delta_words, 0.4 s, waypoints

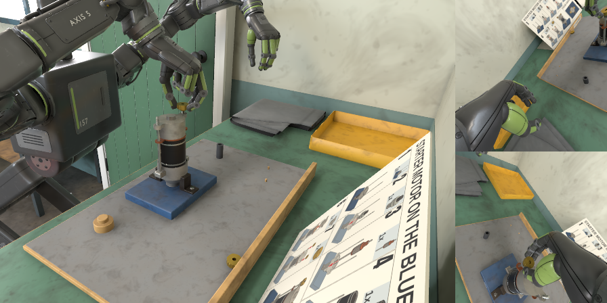R -84 216 635, -1 100 0, 100 1 -1, 18, tips 15 30 124, 24 62 125, 6 64 125, -10 43 56, -22 42 51. L 100 188 945, 0 100 0, -56 0 83, 33, tips 15 -23 125, 24 -70 125, 6 -71 125, -10 -40 66, -22 -39 59. Base. Camera 427, 2 46 89, 100 -5 0

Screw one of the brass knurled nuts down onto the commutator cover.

R left 1 down 3 tipaway 0 close 15t502512497i498493498m500495498r500500500l500500500 L right 0 close 1t500500500i500500500m500500500r500499499l500500499
